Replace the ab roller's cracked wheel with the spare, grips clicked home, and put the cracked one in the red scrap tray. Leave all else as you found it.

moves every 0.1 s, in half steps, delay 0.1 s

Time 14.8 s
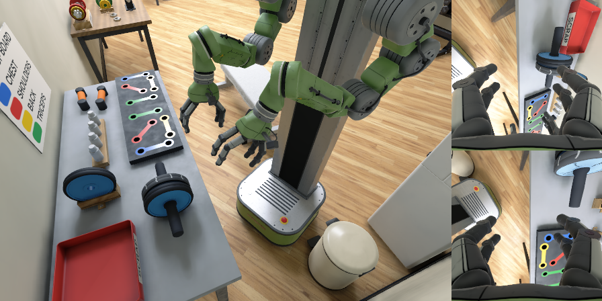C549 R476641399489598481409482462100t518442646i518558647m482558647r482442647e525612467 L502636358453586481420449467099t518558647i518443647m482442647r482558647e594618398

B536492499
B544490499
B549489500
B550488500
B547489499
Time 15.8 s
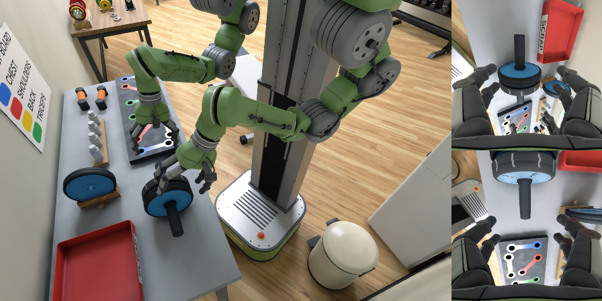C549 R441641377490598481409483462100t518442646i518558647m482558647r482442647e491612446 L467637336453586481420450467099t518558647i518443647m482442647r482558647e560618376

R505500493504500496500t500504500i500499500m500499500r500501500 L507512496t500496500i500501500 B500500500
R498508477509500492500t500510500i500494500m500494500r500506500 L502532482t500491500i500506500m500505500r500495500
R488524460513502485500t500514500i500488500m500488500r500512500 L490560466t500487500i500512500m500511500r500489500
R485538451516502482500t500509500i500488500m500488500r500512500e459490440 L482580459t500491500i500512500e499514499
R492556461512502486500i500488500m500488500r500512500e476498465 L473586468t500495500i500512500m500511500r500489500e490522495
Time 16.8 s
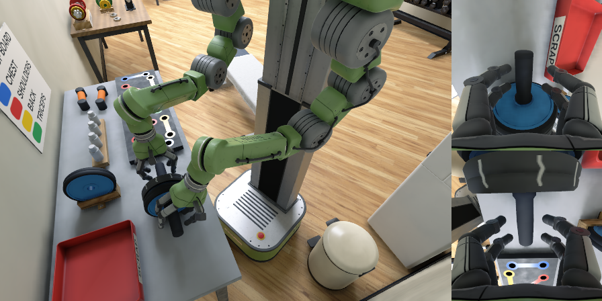C549 R441663367503600494407500463056t518460647i518532647m482532647r482468647e483613433 L459664326453586481420450467056t518540647i518468647m482466647r482534647e555626373

R501512499t500512500i500487500m500487500r500512500 L496504498t500488500i500512500m500513500r500487500
Rt500512500i500495500m500494500r500501500 Lt500488500i500499500m500508500r500492500
Rt500512500i500499500 Lt500488500m500506500r500494500
Rt500503499i500491497m500492497r500510497 Lt500496499i500509497m500509497r500491497
Rt500516493i500469486m500470486r500533486 Lt500484493i500534486m500531486r500470486
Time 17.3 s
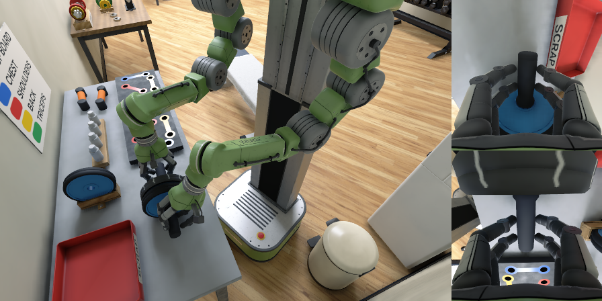C549 R441666367502600493407500462029t518477647i518522647m482522647r482475647e483615434 L458666326453586481420449467032t518522647i518474647m482477648r482522647e555626373

Rt500532482i500450467m500451467r500551468 Lt500469482i500551467m500551465r500452467
Rt500540474i500444453m500445453r500559452 Lt500461474i500554456m500556453r500444453
Li500553456m500555453r500444452
Rt500537476r500557454 Li500553457m500555454r500445454
Ri500446454r500557453 L500500503t500464477
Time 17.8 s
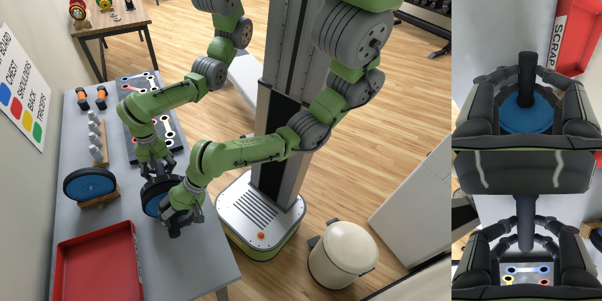C549 R441665367502600493407500463022t518480644i518518645m482518645r482478646e483615434 L458666326453586481420449467021t518519644i518482645m482481646r482519645e555626373

Rt500536477 L499500501
Lm500555453
hold
hold
Rt500516493i500467482m500468483r500536482 Lt500480491i500532484m500534482r500466483
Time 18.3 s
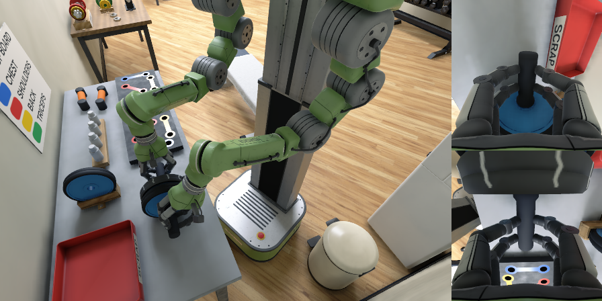C549 R441665367502600493407499463017t519484641i518517646m482516645r482478646e483615434 L458665326453586481420449468021t518519644i518482645m482481646r482519645e554626373

R501508501t500497502i500500501m500501500r500501500 L499502501t500499500i500501500m500501500r500499500
R501506501t500496502i500501500m500501500r500499500 Lt500501500i500499500m500499500r500501500
Rt500496502i500502500m500502501r500499500 L501502501t500501500i500499500m500499500
Rt500496501i500501499m500502500r500499499 Lt500501500i500499500m500499500r500501500
R501506501t500496501i500502499m500502500r500499499 Lt500502500i500499500m500499500r500501500
Rt500496501i500502500m500503500r500499500 L499502501t500502500i500498500m500498500r500502500
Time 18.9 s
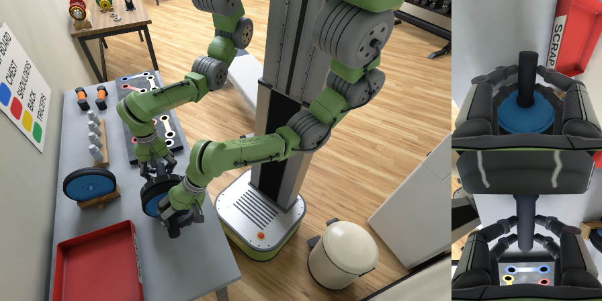C549 R441665367502600493407500463025t519479643i518520646m482520646r482475647e483615434 L458665326453586481420449467027t518522644i518479646m482477647r482522646e554626373

Rt500497501i500502500r500499500
Rm500501500r500499500
Lt500499500
Rt500502500 Lt500498500
Rr500501500
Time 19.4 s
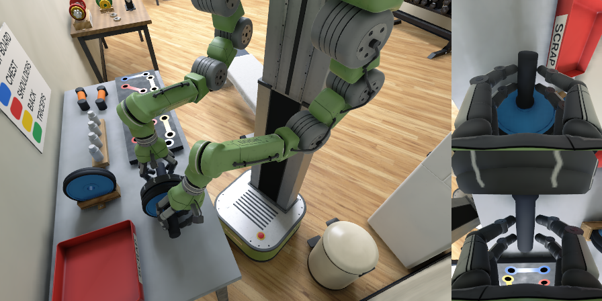C549 R441666367502600493407500462032t519475644i518523646m482522646r482473646e483615434 L458666326453586481420450467031t518524645i518477646m482475647r482523646e554627373

hold
hold
R497502503t500497502i500500501m500500501 L500502500499502499500t500503502i500500501m500502500r500500501
R494504503t500500502i500497501m500497501r500504500 L499502501t500499502i500503501m500505500r500497501
R496502501t500496502 Lr500496501
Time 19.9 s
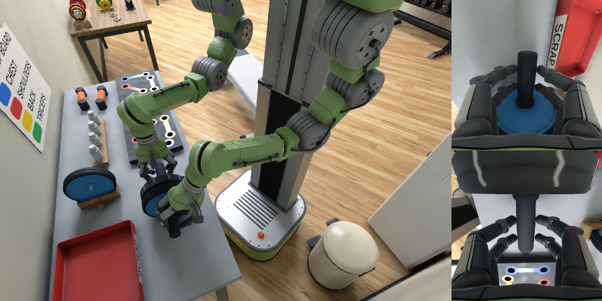C549 R441666367502600493407500462031t519476645i518523646m482522646r482474646e483615434 L458666326453586481420450468031t518523645i518477646m482476647r482524646e554626373

Ri500495500m500495500r500499500 L499500501t500496500i500505500m500501500r500499500
Rt500508498i500488496m500488496r500511497 Lt500491497i500513495m500514495r500486495
Rt499528489i500464481m500465481r500537483 Lt500474488i500537480m500538480r500461479
Rt499541477i500449461m500450461r500555463 Lt500460475i500553459m500554459r500446459
Rt500543472i500445453m500446453r500558455 Lt500457471i500555453m500556453r500444453
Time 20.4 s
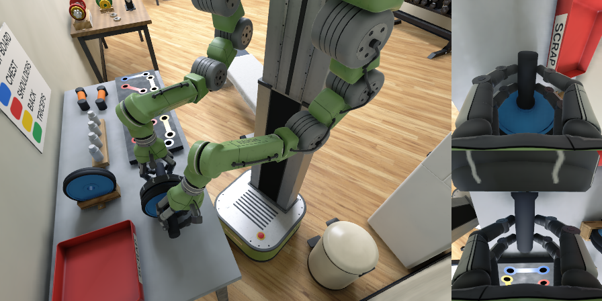C549 R440666367502600493407500463027t519477646i518519646m482518646r482475646e483616434 L457666326454587481420450468026t518522646i518480646m482479646r482521646e554627373

R501498501500500500500 Lt500459473r500445454
Rt500541474r500556457 Li500556453m500556453r500446456
Lt500461474
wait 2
R501504501 L501502501
R500510503 L501506501
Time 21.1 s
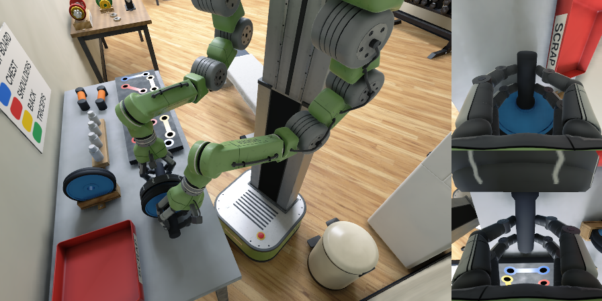C549 R440666367503600493407500463024t518478645i518519645m482518645r482477645e482615434 L457666326453586481420450468023t518519644i518480646m482479646r482519645e554627373

R500514503 L501512501
R500520506 L501518501
R495522513 L501520501
R492522524 L501520501
R487522536t500541474i500446455m500447455
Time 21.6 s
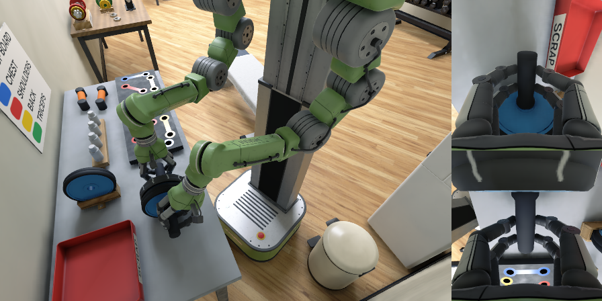C549 R440667367502600492407499462025t518478645i518519645m482518645r482477645e482616434 L458666326452585480420448469023t518519644i518480646m482479646r482520645e554627373

R484522542 L500520500
R484522536
R489522526
R494520517
R497520511
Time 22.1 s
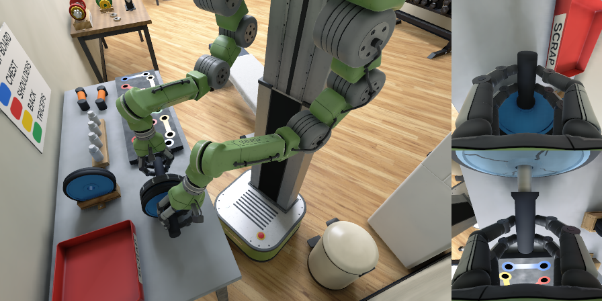C549 R437667374502600492407499462025t519478645i518519645m482517645r482477645e484617437 L458666326452585480420448469023t518520644i518480645m482480645r482520645e554627373

hold
hold
R497518511t500540476i500448460m500449460r500554461 L500518500t500462477i500553458m500553458r500447459
R493514520t500535481i500453468m500454468r500549469 L500516500t500467483i500548467m500549467r500452468
R489506529t500529486i500459476m500460476r500543477 L500512500t500473487i500542475m500543475r500458476
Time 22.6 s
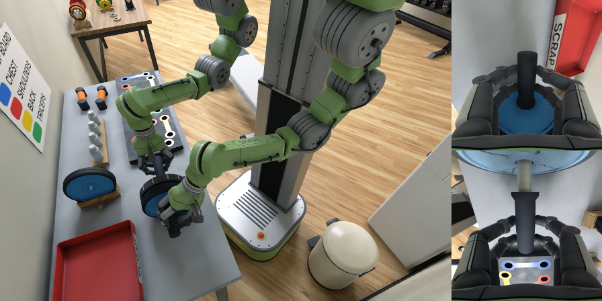C549 R437667375502600492407499462025t519478645i518519645m482518645r482477645e484617438 L458666326452586480420448469023t518520644i518480645m482480645r482520645e554627373

R485500538t500524490i500465482m500466482r500536483 L500506500t500478491i500536481m500536481r500465482
R482498546t500522491i500468484m500469484r500533485 L500502500t500480492i500533484m500533484r500468485
R478496550t500520493i500471487m500472487r500531487 L501500501t500481493i500530486m500531486r500470486
R470496544500502500500t500519493i500473488m500474488r500530488 Lt500482493i500528487m500529487r500471487
R460498531500504500500i500475489m500475489r500529488 Lt500483494i500527488m500527488r500472488
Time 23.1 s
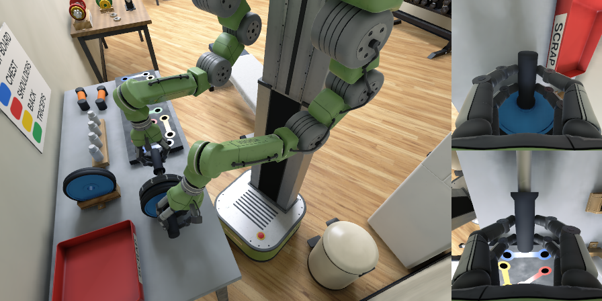C549 R432667385503600493407500463026t519477646i518518645m482517645r482476646e486616442 L457666326453586481420450468025t518521645i518480645m482480645r482521646e554627373

R446502509500506500500t500518493i500476490m500476490r500528489 Lt500484494i500526489m500525489r500473489
R437508487497508500500i500477490m500477490r500527489 Li500525489r500474489
R441520470497508500500t500518494 Li500524490m500524490
R451532466497506500500t500517494i500478491m500478490r500526490 Lt500484494
R465538470497504500500 Lr500475490
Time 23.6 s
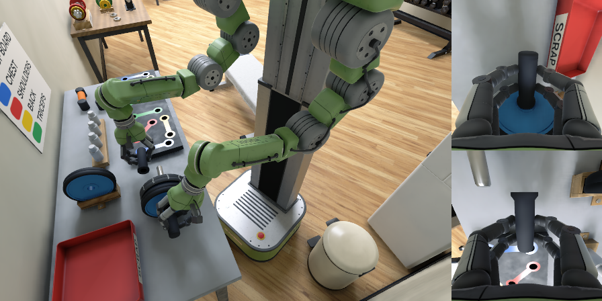C549 R418669385504600491405501468026t519477646i518519645m482518646r482476646e477616436 L458666326454587481420450468025t518522646i518481646m482480645r482522646e554627373

R478538476497504503500 Li500523491m500523491
R492534485r500525490 Lt500485495
R500528494
R501520499
R501510499
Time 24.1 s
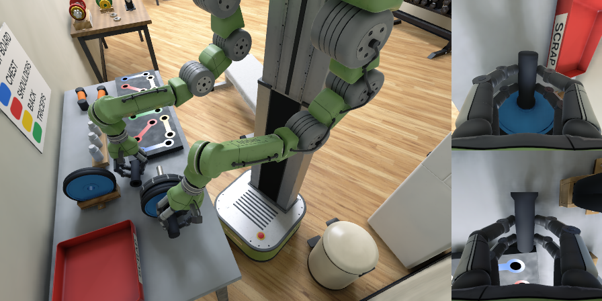C549 R412679380503599490404500471026t519477646i518519645m482518646r482476646e472619432 L458666326453586481420450468025t518522646i518481646m482480646r482521646e554627373

R501504501500500500500
hold
hold
hold
hold
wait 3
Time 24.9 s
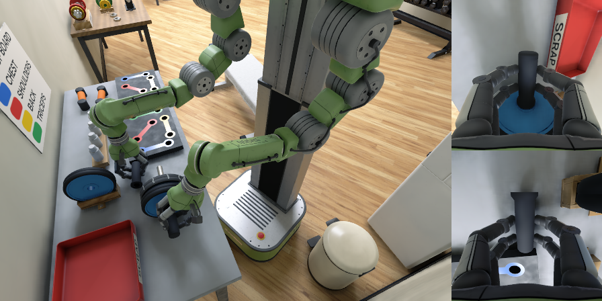C549 R412680380503599490404500471026t519477646i518519645m482518646r482476646e472620432 L457666326453587481420450468025t518522646i518481646m482480646r482522646e554627373

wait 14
Ri500479492m500479491
hold
hold
R503500500t500509497i500488496m500488496r500515495 L500502500t501480492i499528487m499529487r499469485
Rt500501500i500499500m500499500r500501500 Lt501466482i499545471m499546471r500452469
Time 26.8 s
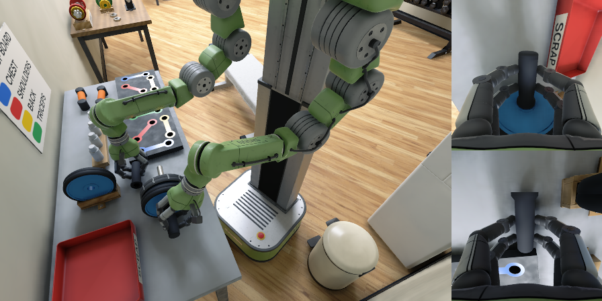C549 R412680380503599490404500471026t519477646i518519646m482518646r482476646e472620432 L457666326453587481420450468025t518522646i518481646m482480646r482521646e554627373

Rt500499500i500501500m500501500r500499500 L503500500503500500500t500458473i500554456m500554457r500444454
Rt500498500i500501500m500501500r500499500 L503498500504500502500t500458472i500554455m500554456r500444453
Rt500498500i500501500m500501500r500498500
R500496500t500498500i500502500m500502500r500498500 Lm500554455
R501486501t500492500i500510500m500511500r500492500 Lt500460474
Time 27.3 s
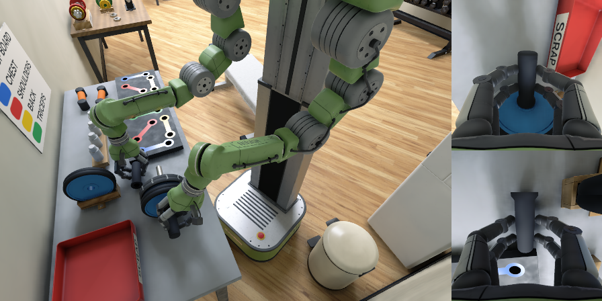C549 R412680380503599490404500471032t519474646i518522646m482521646r482473647e472620432 L458667326453587483420450468023t519520645i518481645m482480645r482520646e554627373

R501472501t500487500i500516500m500517500r500488500
R503450500t500485500i500518500m500519500r500485500
R507430499496500498500t500491500i500513500r500490500
R517422495487500495500r500495500
R527420491479498492500
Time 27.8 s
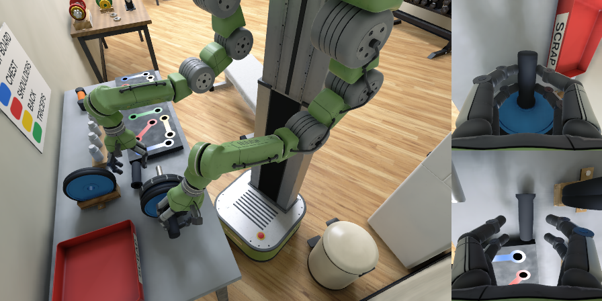C549 R413668379504599487404500471067t519458646i518541646m482541646r482458647e472616432 L457667326453587483420450468023t519520645i518481645m482481645r482520646e554627373

R537424488471496489500
R543430485465496486500e520496522 Le499498499
R537448488471498489500e516504518
R524466491482498492500e509500510 L501498501
R512484495490498495500
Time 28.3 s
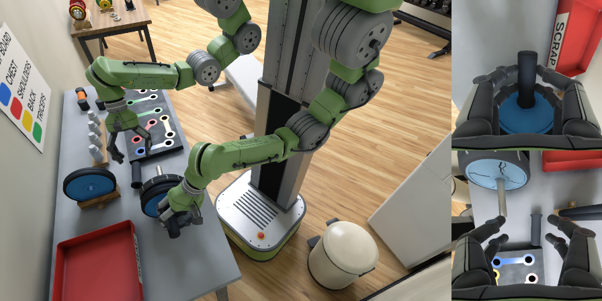C549 R422650375513592463405500468069t519458646i518542646m482542646r482457647e477612438 L458666326453587483420450467023t519520645i518481645m482481645r482520646e554626373

R504496499
hold
hold
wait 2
R503500500499500499500
R512508495490498495500
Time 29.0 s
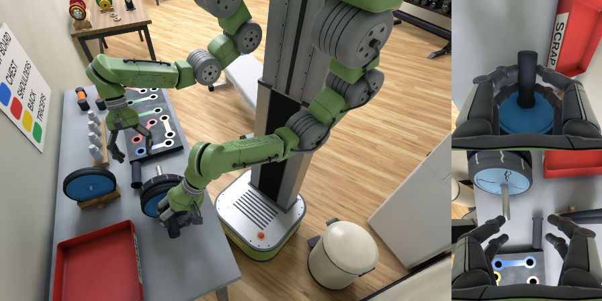C549 R423649375514591460405501468069t519458646i518542646m482542646r482457647e478612438 L458666326453587483420450468023t519520645i518481645m482481645r482520646e554626373

R526522487479494489500e512528510 Le499498499
R541530482467492484500
R549528480456492481500
R553518481448496482500
R550506487450500483500
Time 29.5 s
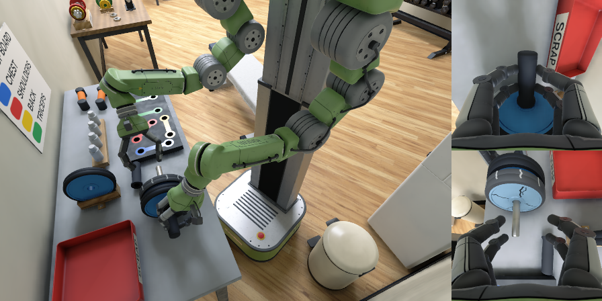C549 R433655369528573438408503462069t519458646i518542646m482542646r482457647e482618442 L457666326453587483420450468023t519520645i518481645m482481645r482520646e554626373

R540498491458502487500
R526496496471502492500
R513496499485502495500
hold
hold
